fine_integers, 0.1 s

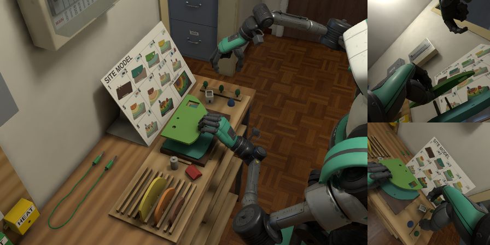R 523 -213 215, -1 0 -100, 94 35 -1, 60, tips 15 9 124, 24 84 126, 6 85 125, -10 40 66, -22 39 60. L 547 -17 114, 99 3 -14, -14 0 -99, 2, tips 15 -22 126, 20 -39 110, 5 -40 109, -10 -40 108, -19 -39 94. Base. Camera 190 780 973, 33 -63 -70, -90 -43 -4
52264,-21308,21460,-17897,-25775,130,6019,1502,925,12434,2373,8407,12560,576,8480,12535,-971,3975,6584,-2160,3942,6006,54720,-1743,11380,-13242,12867,-11120,206,1518,-2239,12595,1994,-3918,10987,501,-3971,10871,-1036,-3966,10830,-1942,-3872,9363,0,0,0

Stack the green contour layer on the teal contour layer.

52268,-21297,21500,-17899,-25778,128,6035,1434,917,12432,2378,8427,12561,579,8460,12532,-975,3975,6567,-2143,3945,6000,54337,-1643,10960,-13002,12921,-11112,0,1756,-4963,11888,1803,-3034,10147,505,-3222,10287,-1043,-3971,10835,-2001,-3862,9414,-7,5,-1
